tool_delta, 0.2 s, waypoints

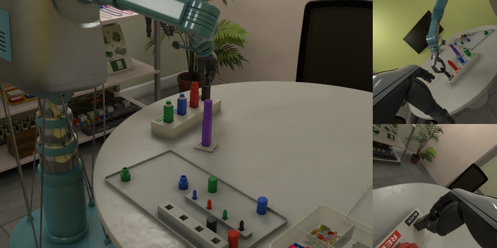R 84 621 1595, -1 100 -1, 48 1 88, 20, tips 15 29 124, 21 64 125, 4 64 125. L -97 512 1802, 19 97 -17, -71 26 66, 96, tips 15 12 123, 21 -106 124, 4 -106 125. Base. Camera 747, 1 45 89, 100 -2 0

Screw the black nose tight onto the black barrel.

R499502500499500547485t502513497i499491497m500496498 L500500500 B500500500
